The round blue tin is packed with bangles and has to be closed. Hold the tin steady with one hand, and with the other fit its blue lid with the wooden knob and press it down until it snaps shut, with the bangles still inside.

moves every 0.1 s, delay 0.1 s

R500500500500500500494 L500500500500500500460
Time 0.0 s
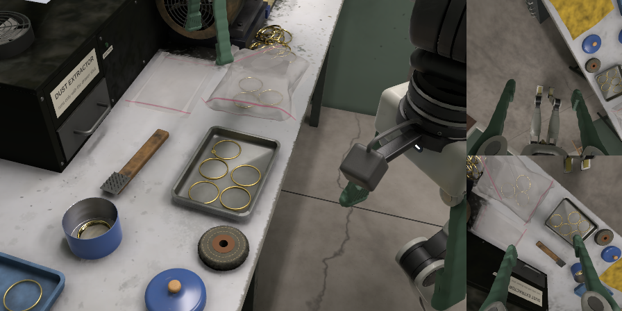C543 R491627466500600500546500411124e540531517 L542602328500600500454500589124e612523308

R500502494498493501500 L496504502501502501460
R501504486496482502500 L490510506502505504460e500503494
R500507477493470504500 L484517509503508506460
R498510470491460506500 L479523511503510508460
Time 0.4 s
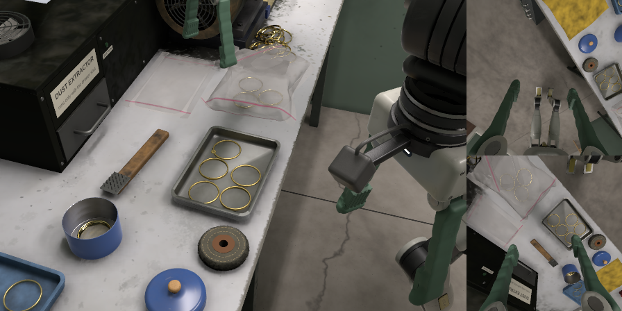C543 R491628460498600494567497426118e540532519 L539606330495600503460496592092e612524305

R494512467490456509500 L476526514503511509460
R490513467490455511500 L475526514503511509500
R486514469490456514500 L475525514503512510500
R483515471490456516500 L475525514503512510500e491528482
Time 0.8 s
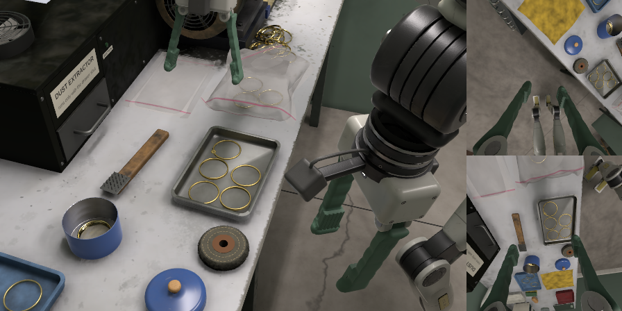C543 R487634446492597477599505484118e538536521 L528617336483598508478488597052e608533300

R481515472490457519500 L476525514503511510500e489531483
R480515474491458522500 L475526513502511510500
R479515476492460525500 L476525513501511511500
R478515477493461527500 L477524514501511511500
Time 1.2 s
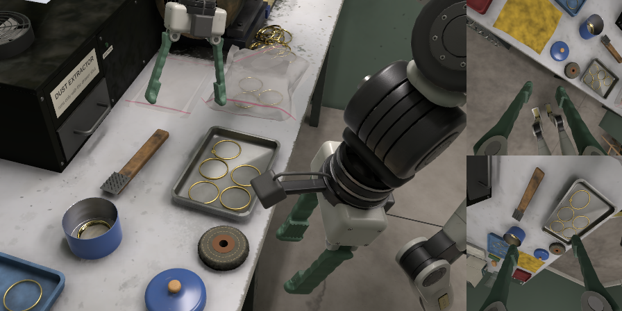C543 R478641434484589457583536543118e535544524 L517628342471595515497483599052e604544295

R478515478494463528500 L477523514501510510500
R477515479495465530500 L477524513500510510500
R476516480497467532500 L477525513500510511500
R476516481498469534500 L477524513500510511500
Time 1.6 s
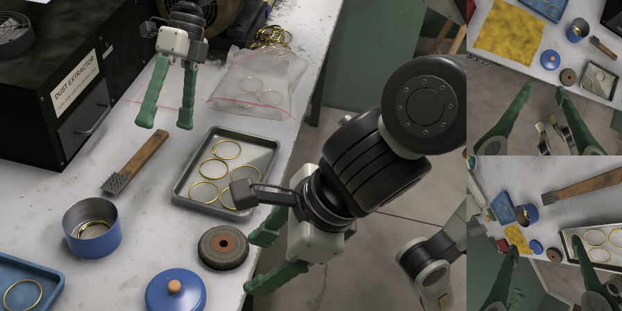C543 R469647425476577441528564572118e531551523 L507639348460589521515484598052e600554293

R476516481499470536500 L477524512500510511500e493519499
R475517482501472539500 L477525513499510512500e493519500
R475519483503474540500 L476525513499510512500e492524500
R475519483506476541500 L475525513499509512500
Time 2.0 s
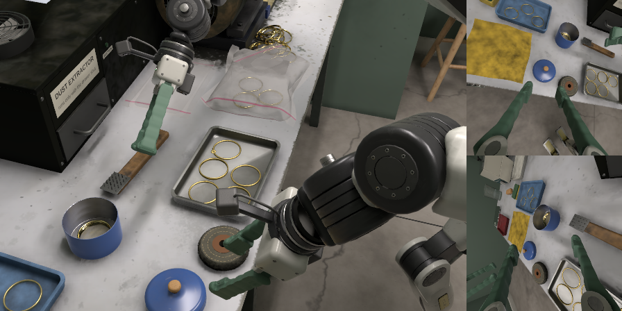C543 R458654416465561429459558570118e524560519 L497649354450582527532489594052e596563294

R477519483508479541500 L477525512498509512500
R480518484508483538500 L480522511498508511500
R485517488508487532500 L483518509498506509500
R490513491508491524500 L487514507499504507500
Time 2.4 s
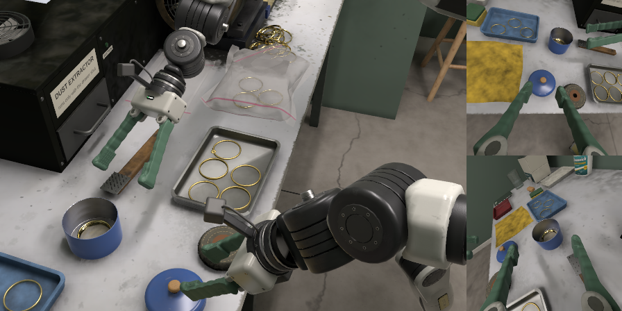C543 R450662410455549425420515558118e518569509 L488659359441575531544497590052e592574296

R494509493506494517500 L491509505499503505500
R497504496 L496504501500502503500
L499501500
hold
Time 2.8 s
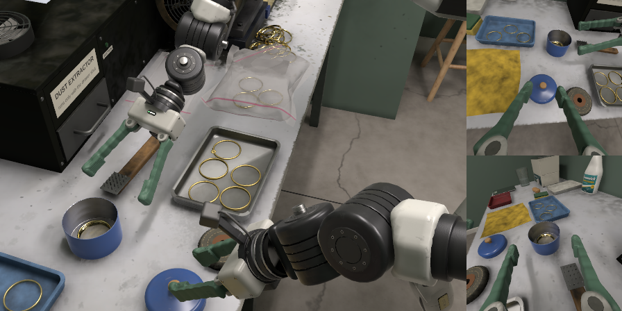C543 R448665408452546425416500554118e516571505 L485662360439572533547500588052e592577296

R500500501500500500500
hold
R498504497 L498503501500500500489
R494512491 L494510503
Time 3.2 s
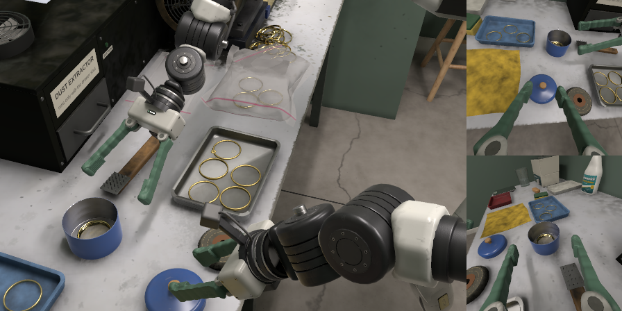C543 R448665407452546425416500554118e516572504 L485662360439572533547500588052e592577296

R490521484 L490517505e491510513
R487525480e492526480 L486520506
R487525479e494529483 L486520507
R488521482e495526483 L488518507
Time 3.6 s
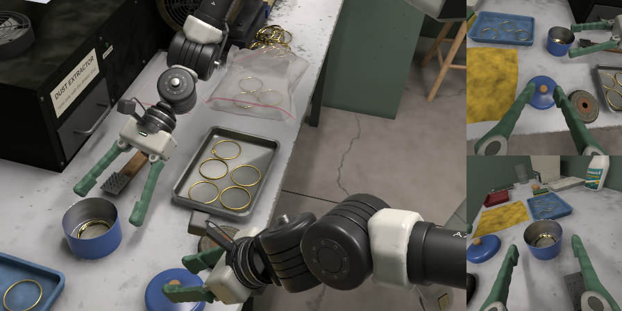C543 R443675400452546425416500554118e512582496 L480670363439572533547499588041e588583302

R490515484 L490514505
R493511489 L492509504
R496506492 L495506503
R498502497
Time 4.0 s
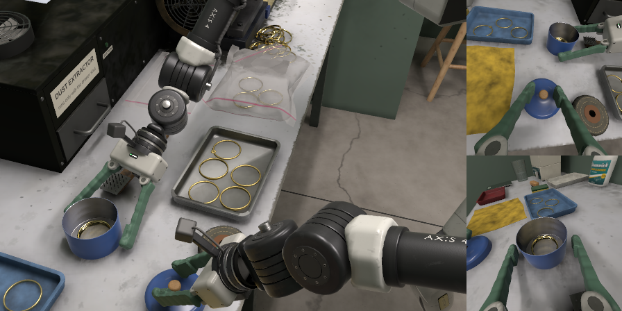C543 R440680394452546425416500554118e511588490 L476675365439572533547500588041e585587307

hold
hold
hold
R500500500500500500460 L500500500500500500460
R500500500500500500460
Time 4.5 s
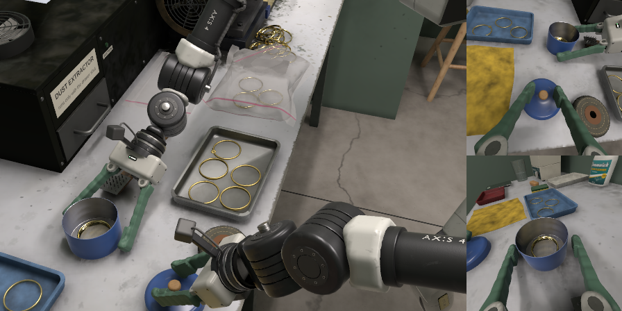C543 R439680394452546425416500554118e511588490 L476675365439572533547500588041e585587307

R500500500500500500460
R500500500500500500460
R500500500500500500460
R500500500500500500490
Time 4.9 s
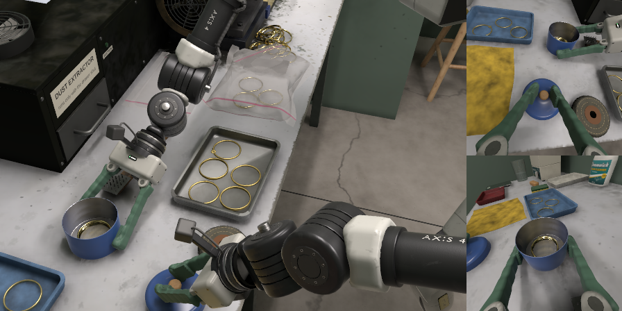C543 R440680394452546425416500554094e511588490 L476675365439572533547500588020e585587307

R500500500500500500490
R500500500500500500490
R503499498 L500496500
R510495491 L499486500
R518491483e501494504 L499474500
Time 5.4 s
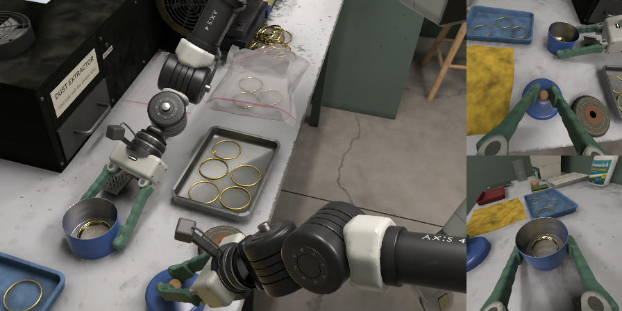C543 R440680393452546425416500554094e511587489 L476674365439572532547500588019e586586306

R526490475e500497501 L500464500
R532492472e499497495 L499458500
R534495470e499503495 L498457501
R534498469e499507493 L496461502
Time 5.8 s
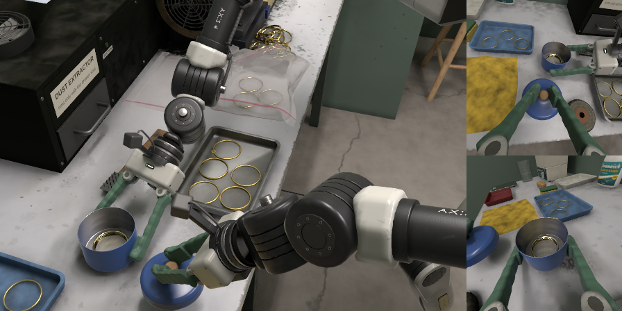C543 R452677382452546425416500554094e511586489 L476657365438572533547500589019e587575305

R534501470e498506486 L491470502
R532503471e498506482 L488485503
R528504475e499511487 L490508503
R522505480e500515493 L493523501
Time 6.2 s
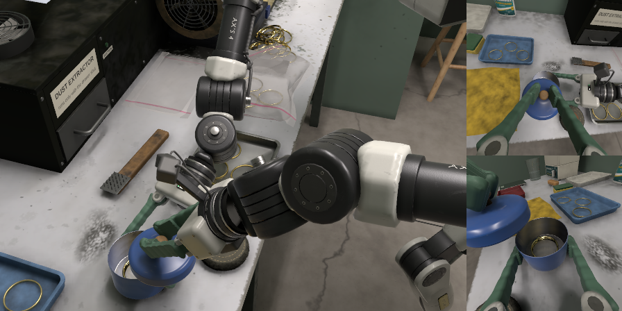C543 R466678370452546425416500554094e511590483 L472648366439572533547500588019e585572310

R516507487e500514494 L496525501
R509505492499499500500 L498516500
L499507500
R501500500
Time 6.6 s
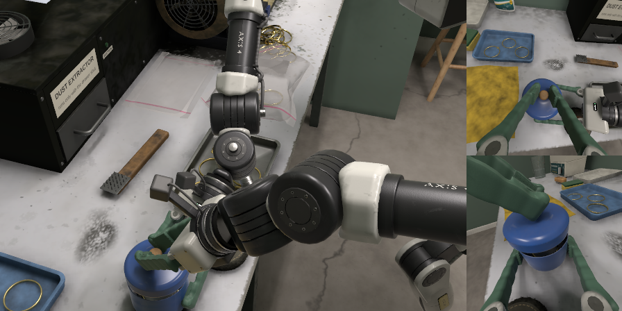C543 R472680364452545425416500554094e511594481 L470657366439572533547500588019e584578311

hold
hold
L500504500
L499508501
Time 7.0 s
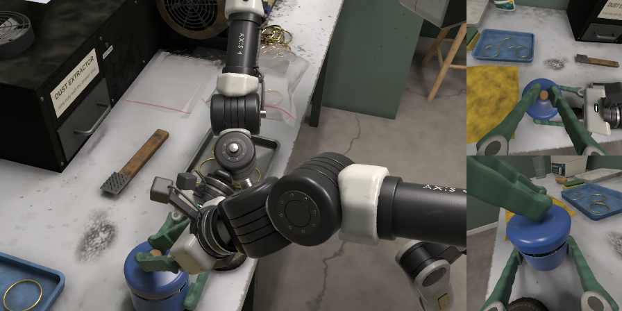C543 R472680364452545425416500554094e511593481 L470657366439572533547500588019e584578311

L499510501
L500509500
L501509500
L500509500
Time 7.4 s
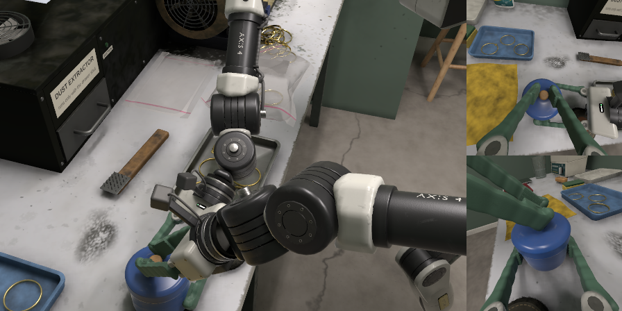C543 R472680364452545425416500554094e511593481 L470661366439572533547500588019e584581312

L500509500
L500509500
L500509500e499502503
L500510500
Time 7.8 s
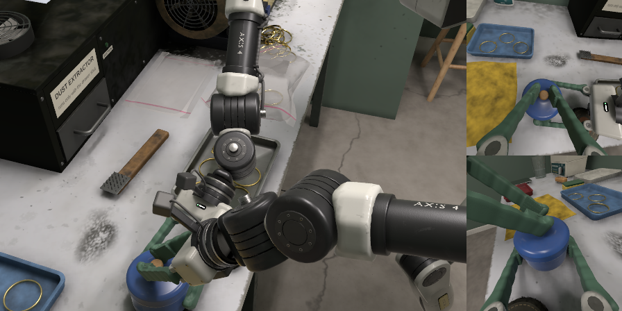C543 R472680365452546425416500554094e511593481 L470663366438571533547500588019e583583312

L500510499
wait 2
L500505499499500499531
L500501499
L500500499
